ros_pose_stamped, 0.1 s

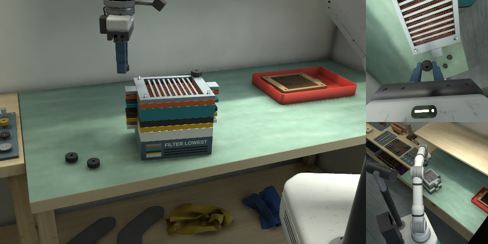R 352 570 1000, 0 0 -100, -100 -3 0, 26. Camera -539 426 1302, 90 0 -45, 1 -100 3
pose: {position: {x: 0.3523, y: 0.5699, z: 0.9998}, orientation: {x: 0.718, y: -0.696, z: -0.001, w: 0.001}}
gripper: {position: 0.0263}

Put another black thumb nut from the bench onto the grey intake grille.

pose: {position: {x: 0.3645, y: 0.5526, z: 1.0186}, orientation: {x: 0.776, y: -0.631, z: 0.000, w: 0.001}}
gripper: {position: 0.0182}
